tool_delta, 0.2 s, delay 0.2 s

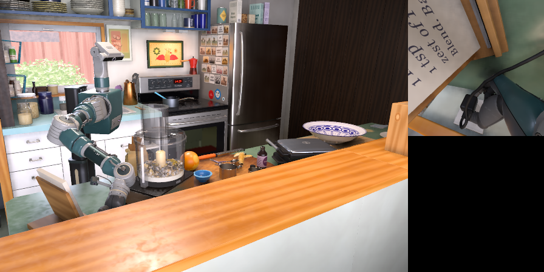R -318 538 840, -18 -1 -98, 0 100 -1, 21, tips 16 22 124, 15 70 125, 6 45 62, -10 43 56, -22 42 51. Base. Camera 612, 0 27 96, 100 -1 0

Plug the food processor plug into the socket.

R501499502500499500486t502531490i506468488m500500500r499500500l501499500 B500500500
